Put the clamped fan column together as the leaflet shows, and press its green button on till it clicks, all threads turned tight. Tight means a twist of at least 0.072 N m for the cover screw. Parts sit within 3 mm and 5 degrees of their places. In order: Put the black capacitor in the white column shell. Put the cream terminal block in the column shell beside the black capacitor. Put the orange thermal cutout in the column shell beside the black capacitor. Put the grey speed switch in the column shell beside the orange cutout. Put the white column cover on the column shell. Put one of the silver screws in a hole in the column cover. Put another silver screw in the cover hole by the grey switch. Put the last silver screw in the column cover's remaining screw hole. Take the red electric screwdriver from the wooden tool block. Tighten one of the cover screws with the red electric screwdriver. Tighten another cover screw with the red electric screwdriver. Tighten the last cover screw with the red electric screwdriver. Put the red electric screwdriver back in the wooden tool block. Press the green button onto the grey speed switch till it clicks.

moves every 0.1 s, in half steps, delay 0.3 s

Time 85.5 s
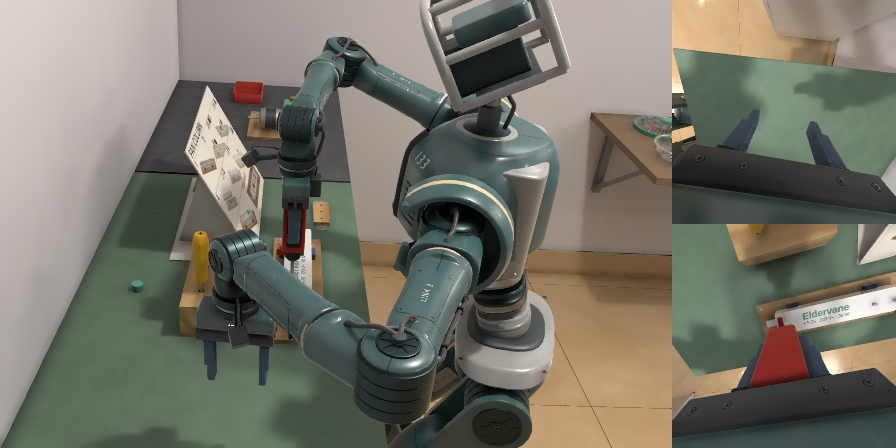C529 R487665535501600501497499600042e506602607 L471682455501600500400501508067e519627398

R500512500
hold
hold
R500510500
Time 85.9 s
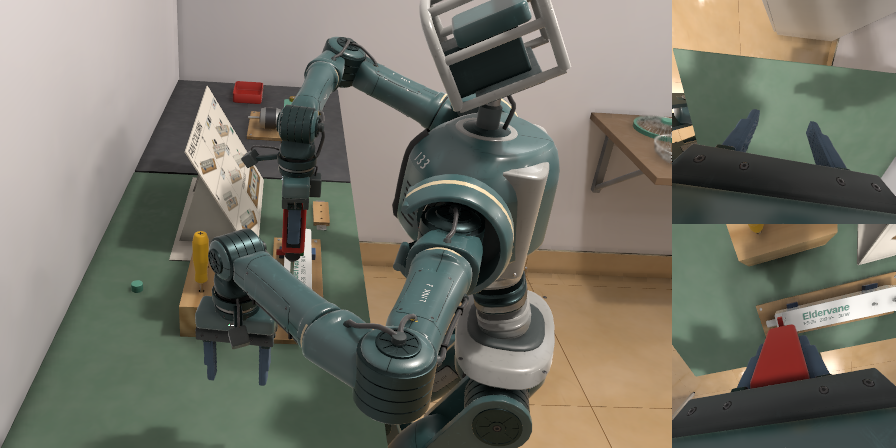C529 R487665535501600501497499600042e506603607 L471682455501600500400501508067e519627398

hold
R500510500
hold
R500510500
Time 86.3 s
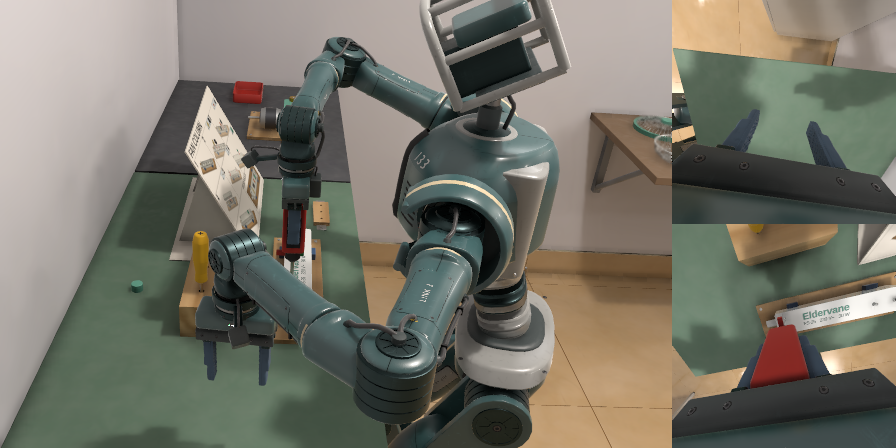C529 R487665535501600501497499600042e506603607 L471682455501600500400501508067e519627398

hold
hold
hold
hold
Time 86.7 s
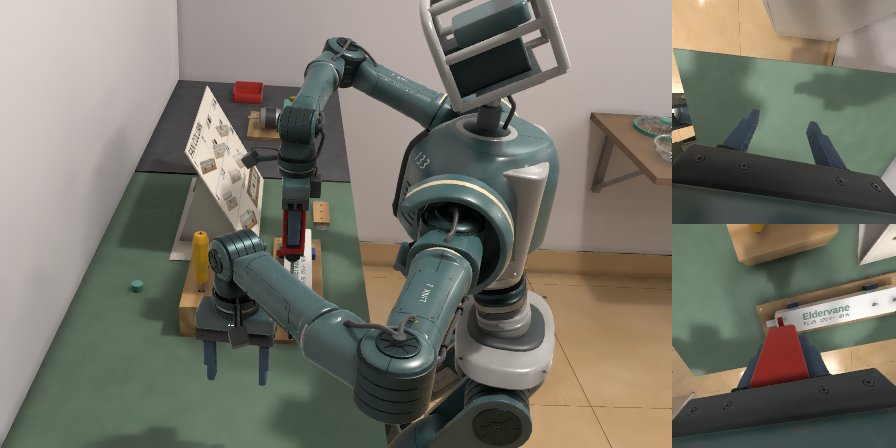C529 R487665535501600501496499600042e506603607 L471682455501600500400501508067e519627398

hold
hold
hold
hold
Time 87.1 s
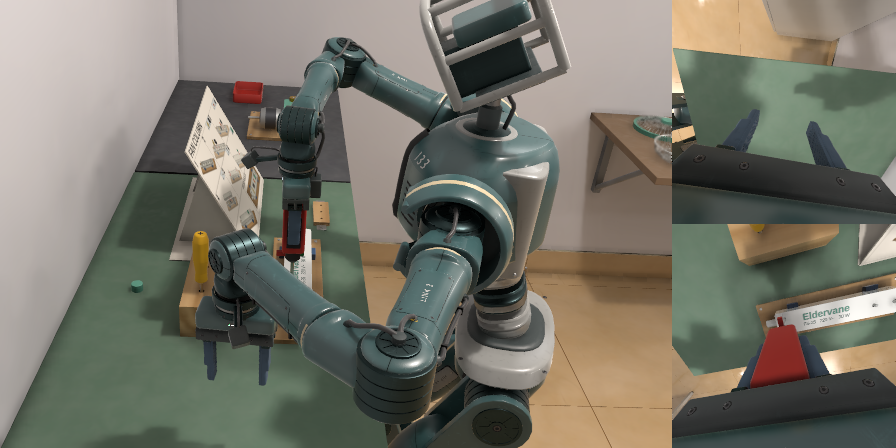C529 R487665535501600501495499600042e506603607 L471682455501600500400501508067e519627398

hold
R503484500
R510462500
R531462500500506500500
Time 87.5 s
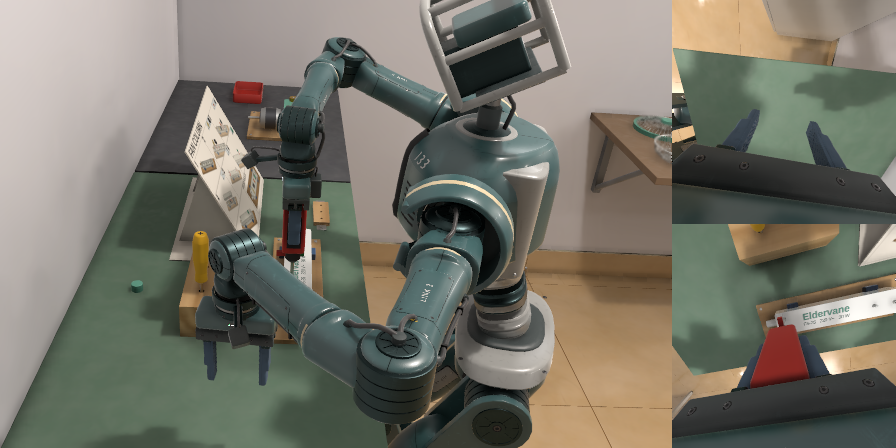C529 R487665535501600501495499600042e506603607 L471682455501600500400501508067e519627398

R550464500500508500500
R548466499
R526476500
hold
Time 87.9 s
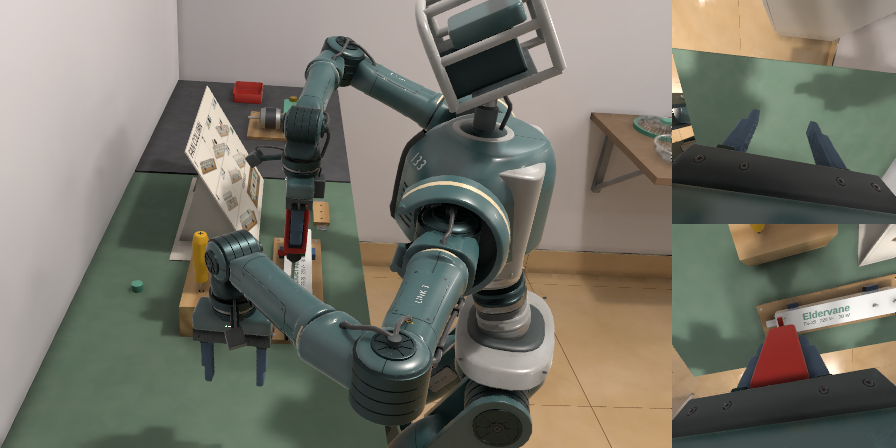C529 R489665535497600500496500600042e506602608 L470682455501600500400501508067e519627398

hold
R503500500
R506504501
R505510503
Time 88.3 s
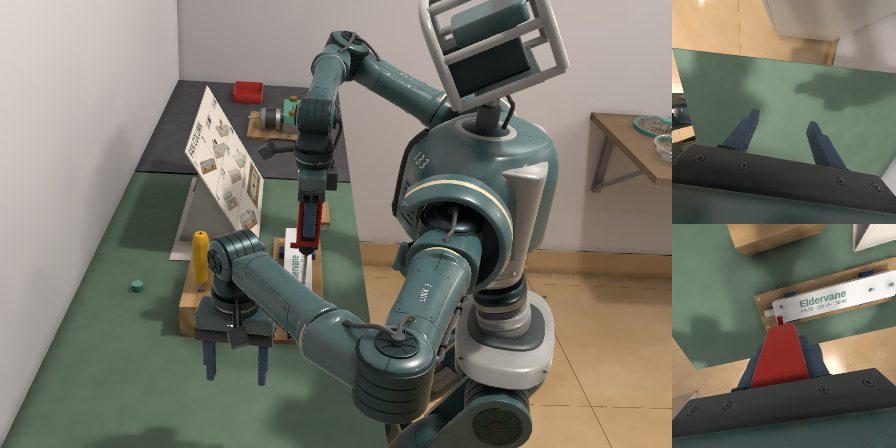C529 R494661535501600501499499600042e507600608 L471682455501600500400501508067e519627398

R504512502
R503512500
R502512499
R500512500
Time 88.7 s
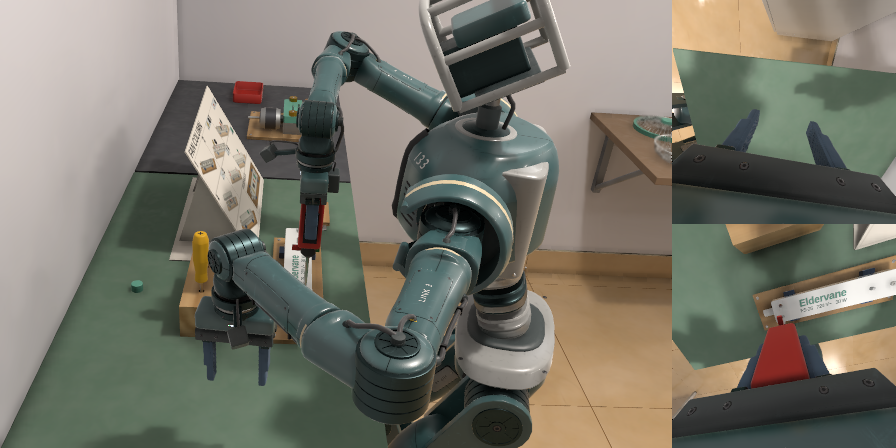C529 R495663536501600501499499600042e507600609 L471682455501600500400501508067e519627398

R498512501
hold
hold
R498510501
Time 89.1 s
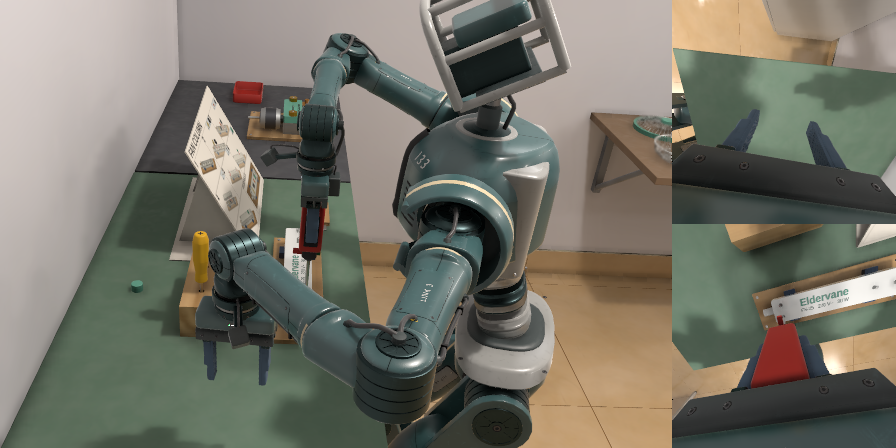C529 R496664535501600500498500600042e507601609 L471682455501600500400501508067e519627398

hold
hold
hold
hold
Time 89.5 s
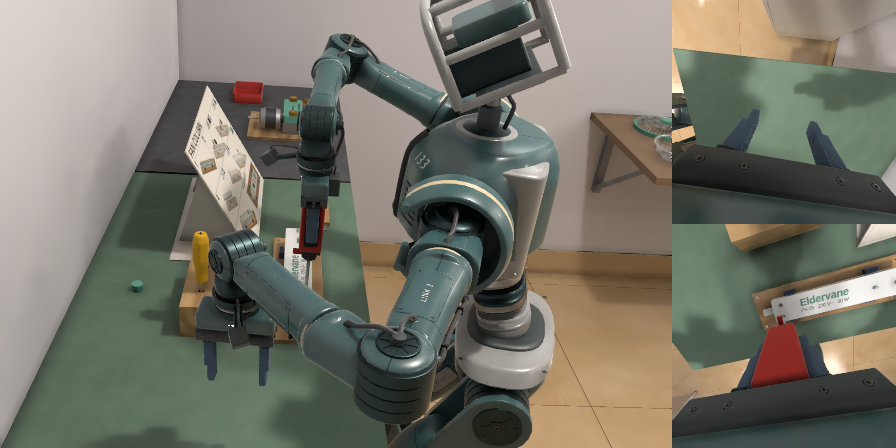C529 R496664535501600500498500600042e507601609 L471682455501600500400501508067e519627398

hold
R498510501
hold
hold
